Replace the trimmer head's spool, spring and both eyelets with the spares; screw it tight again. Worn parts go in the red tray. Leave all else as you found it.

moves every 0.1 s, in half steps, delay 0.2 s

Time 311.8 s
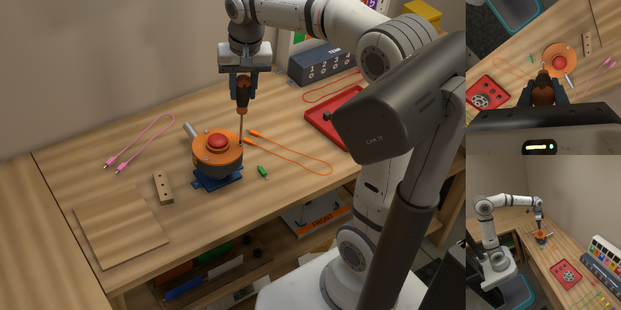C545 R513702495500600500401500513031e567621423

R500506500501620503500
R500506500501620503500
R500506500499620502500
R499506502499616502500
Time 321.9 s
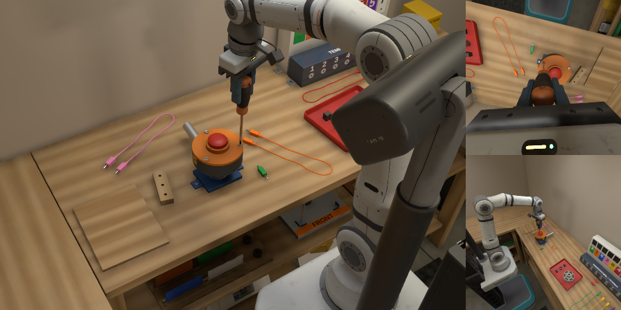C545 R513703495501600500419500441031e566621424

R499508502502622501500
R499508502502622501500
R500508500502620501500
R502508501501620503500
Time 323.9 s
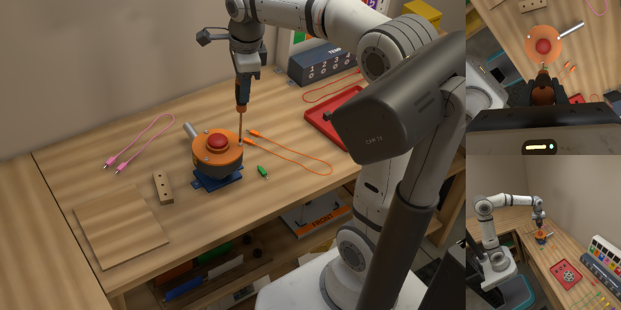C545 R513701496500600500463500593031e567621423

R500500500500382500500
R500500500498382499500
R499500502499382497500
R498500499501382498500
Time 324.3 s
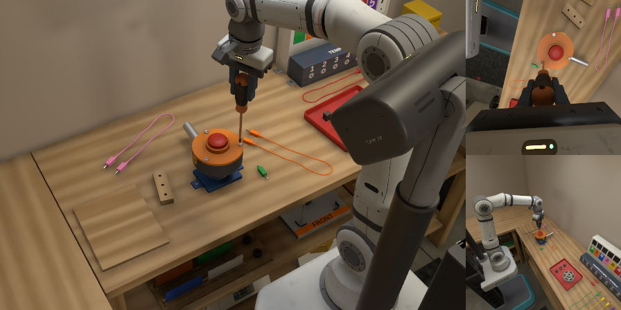C545 R513702496500600500405500532031e567621423

R500498500500382500500
R501498498500382500500
R500500500501382498500
R498500499501380498500
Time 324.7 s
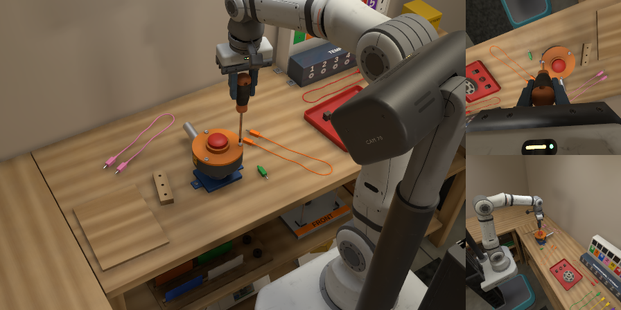C545 R513701496500600500414500449031e567621423

R499500497501380498500
R501498498500382500500
R501498498500382500500
R500500500501382498500
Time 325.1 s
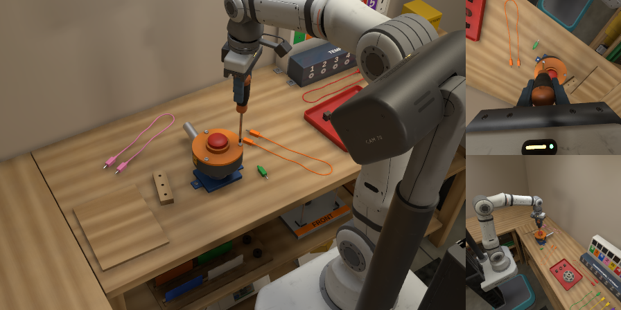C545 R513702495500600500484500401031e567621423

R500500500501382498500
R501500498501382498500
R503500499500382500500
R503502499500384500500
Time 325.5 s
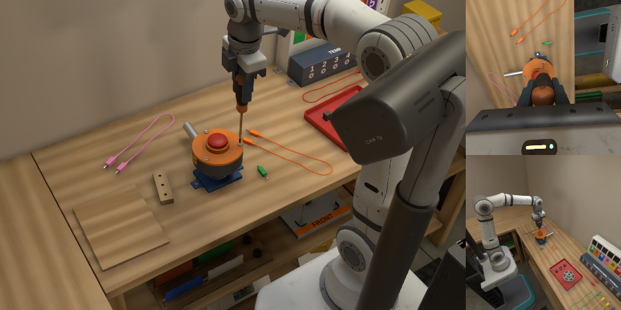C545 R513702495500600500565500424031e567621423

R500504500501396498500
R500508500501436498500
R500510500500484500500
R500508500500540500500
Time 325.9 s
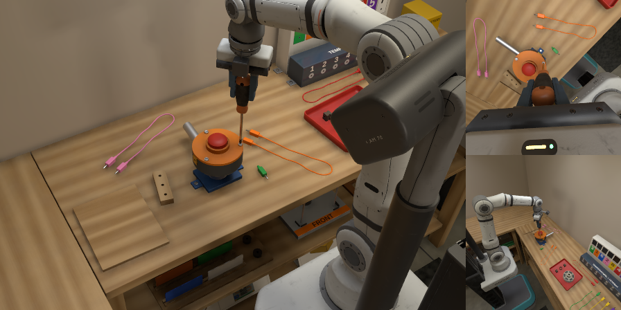C545 R513703495500600500599500484031e567621423

R499506502500584500500
R499506502500610500500
R499506502501618503500
R499506502501620503500
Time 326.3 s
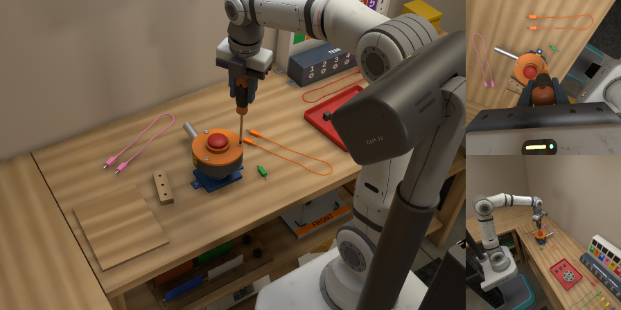C545 R513703495500600500579500439031e567621423

R499506502500620500500
R498506503500622500500
R499506502501622503500
R499506502501620503500
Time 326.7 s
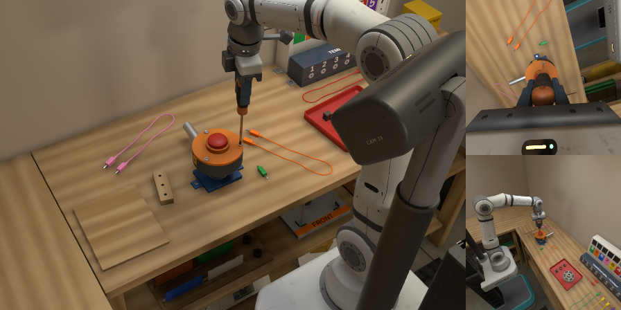C545 R513703495500600500504500400031e567621424

R498506503501620503500
R498506503500620500500
R499506502502622501500
R501506503501622503500
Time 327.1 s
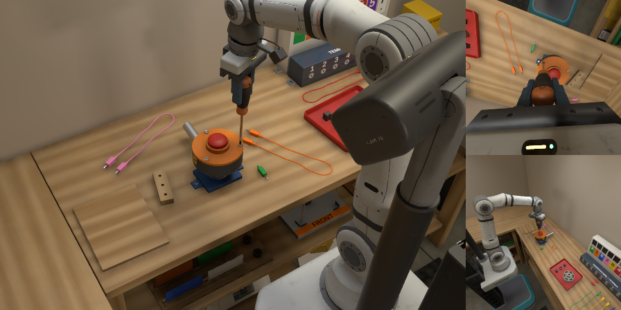C545 R513703495501600500427500432031e566621424

R501506503501620503500
R501506503502620501500
R499506502502622501500
R500506500502622501500
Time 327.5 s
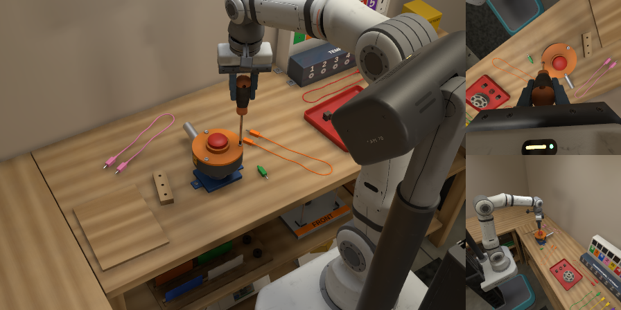C545 R513703496500600499401500512031e566621424

R502506501502620501500
R500506500502620501500
R500506500502620501500
R499506502502618501500
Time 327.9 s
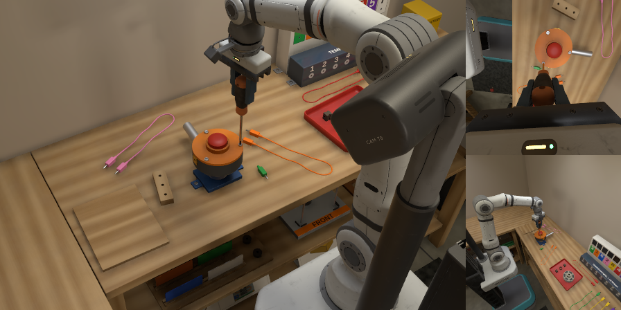C545 R513703495500600500446500584031e567621423

R499506502500606500500
R499506502500566500500
R500506500502526501500
hold
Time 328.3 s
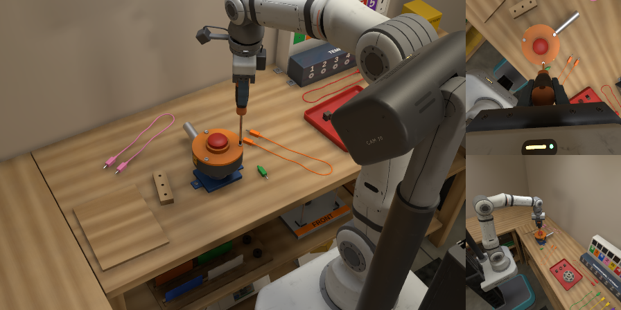C545 R513703495500600500512500599031e567621424

hold
R498500503500502500500
R498494503500494500500
R499492504500458500500
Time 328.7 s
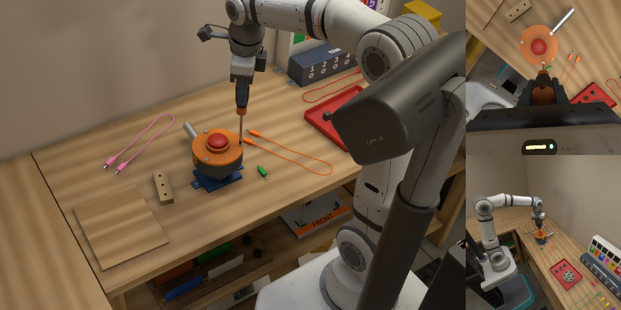C545 R513703495500600500514500599031e567621423

R501492503502416501500
R500496500502392501500
R500498500501384498500
R500498500501382498500
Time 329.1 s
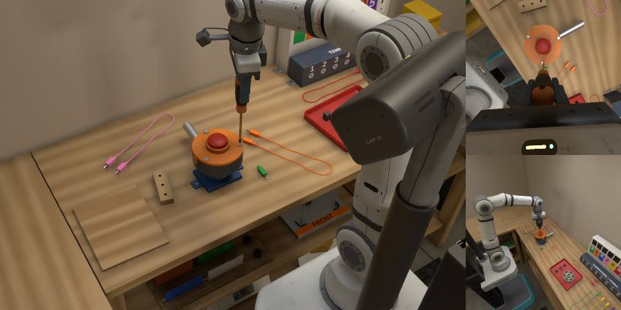C545 R513702496500600500463499593031e567621423

R500500500498382499500
R500500500498382499500
R500500500501382498500
R498498499501382498500
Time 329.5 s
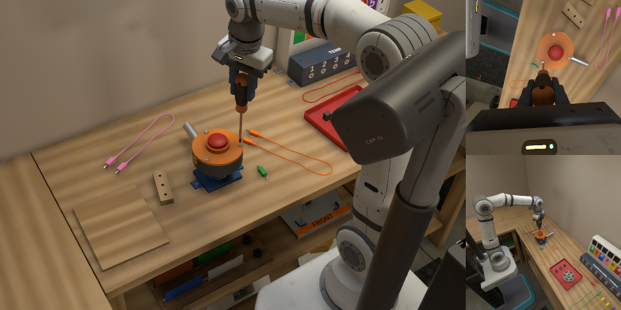C545 R513702496500600500405500532031e567621424

R499498497501382498500
R500500500500382500500
R500500500500380500500
R500500500501380498500
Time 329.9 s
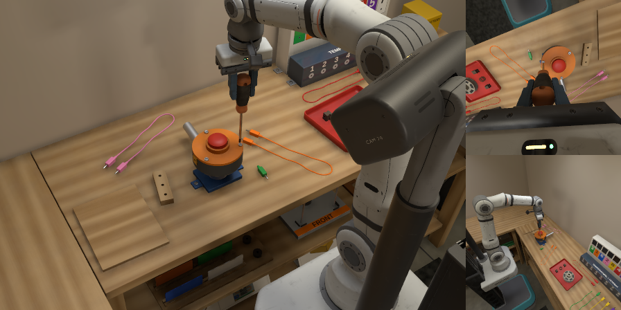C545 R513702496500600500414500449031e567621423

R498500499501382498500
R499500497501382498500
R501498498501382498500
R503498499501382498500
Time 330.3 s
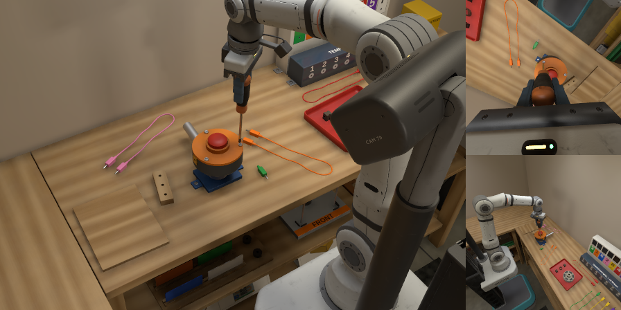C545 R513702496500600500484500401031e567621423

R502498501498382499500
R500500500498382499500
R500500500501382498500
R501502498503384499500
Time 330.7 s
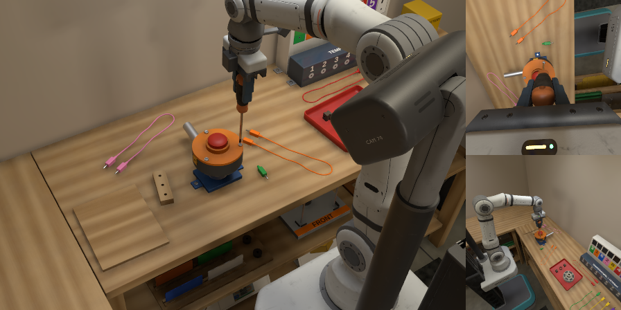C545 R513702496500600500565500424031e567621423

R501504498500396500500
R502508501500436500500
R500512500500484500500
R500510500502540501500
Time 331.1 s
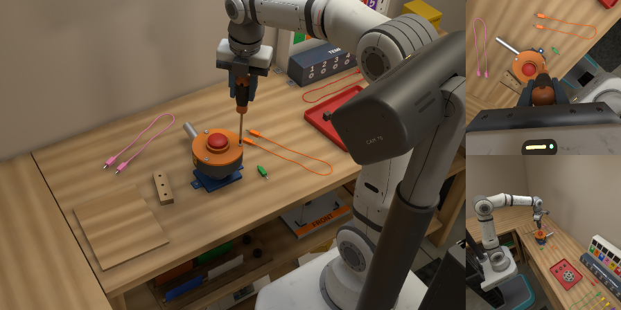C545 R513703495500600500599500483031e567621423

R499508502500584500500
R498508503500610500500
R498508503500618500500
R499508502502620501500
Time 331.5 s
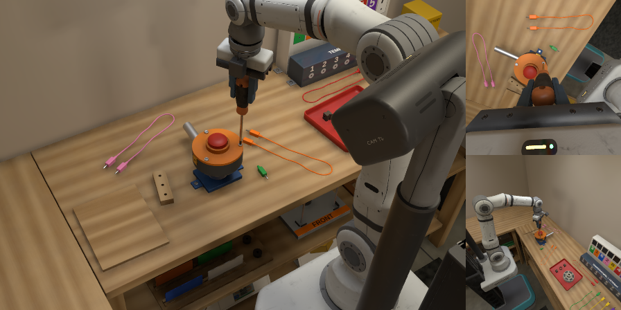C545 R513703495500600500579500439031e567621424

R499508502502622501500
R498508503501622503500
R498508503501620503500
R498508503502620501500
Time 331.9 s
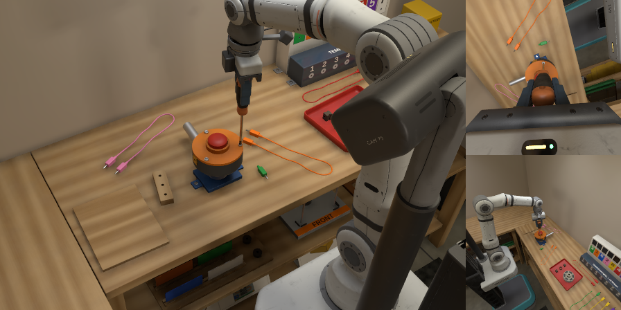C545 R513703495500600500504500400031e566621424

R498508503502620501500
R498508503502622501500
R499508504501622503500
R501508503503620502500
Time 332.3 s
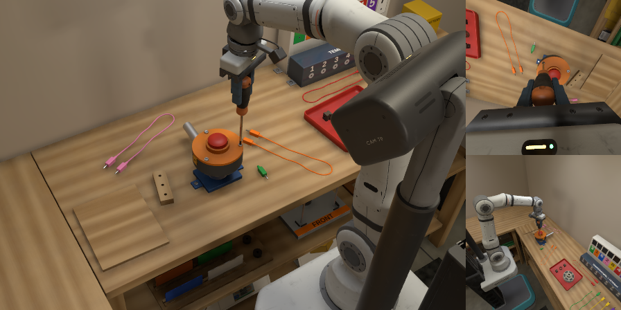C545 R513703496501600499419500441031e566621424

R499508502503620502500
R499508502502622501500
R498508503502622501500
R499508502502620501500
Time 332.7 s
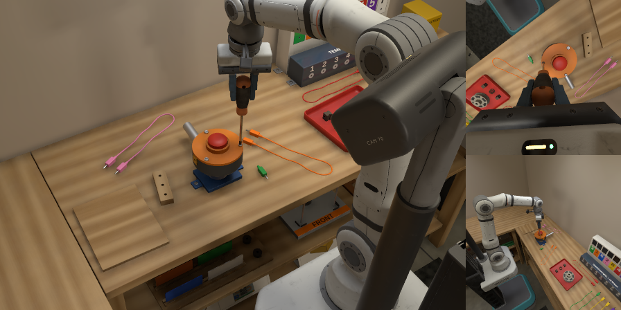C545 R513703496500600500401500513031e566621424

R499508502502620501500
R501508503503620502500
R501508503502620501500
R499508502502618501500
